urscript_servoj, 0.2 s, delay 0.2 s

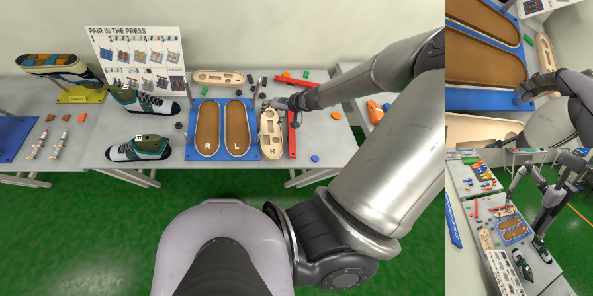R joints 140 22 -9 109 -115 28 51, 483 -205 931, 3 0 -100, 68 74 2, 67, tips 13 -1 105, 19 79 106, 5 80 105, -9 34 56. Torso joints 794. Base. Head 0 66. Camera 110 -2 1444, 41 0 -91, 0 -100 0
servoj([2.4482, 0.3773, -0.1616, 1.9028, -2.0016, 0.4827, 0.8823])
rq_move(42)
set_thumb([0.013, -0.001, 0.105])
set_index([0.019, 0.079, 0.106])
set_middle([0.005, 0.080, 0.105])
set_ring([-0.009, 0.034, 0.056])
set_torso([0.794])
set_base([0.000, 0.000, 0.0000])
set_head([0.0002, 1.1506])

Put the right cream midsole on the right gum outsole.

servoj([2.2775, 0.3578, -0.2240, 1.6165, -2.3605, 0.9182, 0.7922])
rq_move(41)
set_thumb([0.013, -0.002, 0.104])
set_middle([0.005, 0.079, 0.105])
set_head([0.0018, 1.1496])
